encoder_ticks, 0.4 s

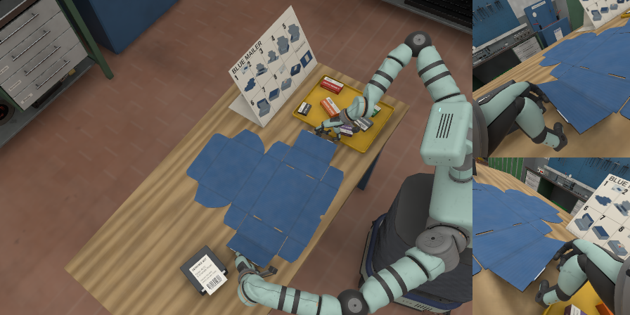R joints 122 80 -111 128 63 -48 117, 542 -152 34, 2 35 -94, 100 -2 1, 28, tips 13 11 90, 13 67 91, 6 36 62. L joints 77 72 -48 50 142 -82 -6, 669 412 37, -13 -32 -94, -91 42 -1, 28, tips 13 -11 90, 13 -67 90, 5 -37 63. Torso joints 107. Base. Camera 462 708 1423, 25 -42 -87, -93 -34 -10
3436,2957,788,3506,2765,1503,3381,28,13,11,90,13,67,91,6,36,62,2930,2865,1500,2618,3663,1120,1977,28,13,-11,90,13,-67,90,5,-37,63,107,0,0,2048

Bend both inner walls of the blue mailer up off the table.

3436,2954,814,3500,2720,1572,3425,29,13,11,90,12,69,93,6,36,62,2933,2863,1521,2629,3735,1079,2035,30,12,-11,91,12,-71,93,5,-37,62,105,0,0,2048
